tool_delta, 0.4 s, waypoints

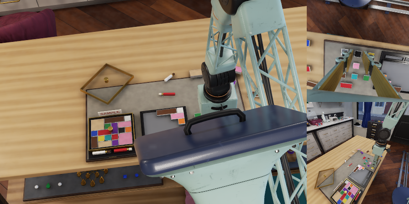R 107 1448 918, 0 100 0, -100 0 -9, 36. Base. Camera 2301, -7 80 59, 100 8 0

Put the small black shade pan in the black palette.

R500500510500500500500 B500500500
